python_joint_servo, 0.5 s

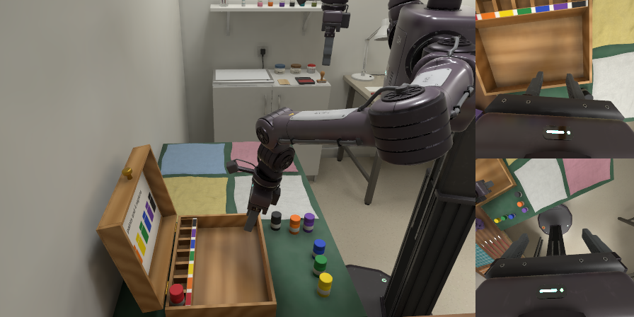R joints 163 20 -112 121 -53 60 -162, 308 -20 467, 0 0 -100, 0 -100 0, 110. L joints 87 71 -110 114 -58 -21 134, 446 318 116, 26 3 -97, 11 -99 0, 46. Torso joints 808. Base. Camera 312 969 681, 22 -84 -50, -97 -25 1
right.servo_j([2.840, 0.342, -1.955, 2.106, -0.924, 1.051, -2.820])
right.gripper.move(0.110)
left.servo_j([1.517, 1.243, -1.924, 1.989, -1.011, -0.369, 2.347])
left.gripper.move(0.046)
torso.move(0.808)
base.move(0.000, 0.000, 0.000)

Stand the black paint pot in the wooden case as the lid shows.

right.servo_j([2.838, 0.340, -1.954, 2.105, -0.923, 1.049, -2.818])
left.servo_j([1.460, 1.056, -1.936, 2.146, -1.059, -0.526, 2.594])
